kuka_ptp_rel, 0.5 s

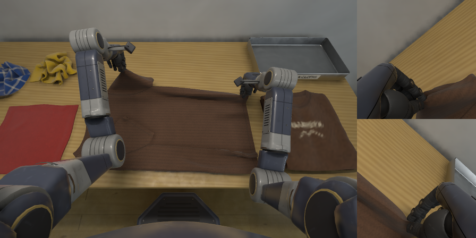R joints 20 23 -10 88 10 -74 -9, 560 -275 860, 0 0 -100, 100 0 0, 0, tips 15 37 125, 22 51 126, 8 50 125, -12 47 122, -28 48 109. L joints -1 40 9 79 -1 -81 -8, 627 228 934, 0 0 -100, -100 1 0, 0, tips 15 -44 124, 23 -52 126, 5 -44 124, -13 -47 122, -27 -49 109. Torso joints 605. Base. Head 0 60. Camera 101 0 1449, 49 0 -87, 0 -100 0

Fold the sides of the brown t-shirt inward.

R: PTP_REL {A1 0.99, A2 -3.46, A3 0.38, A4 5.75, A5 0.02, A6 -2.48, A7 -0.92}
L: PTP_REL {A1 -0.30, A2 -7.45, A3 0.39, A4 16.15, A5 1.02, A6 -8.77, A7 -0.27}
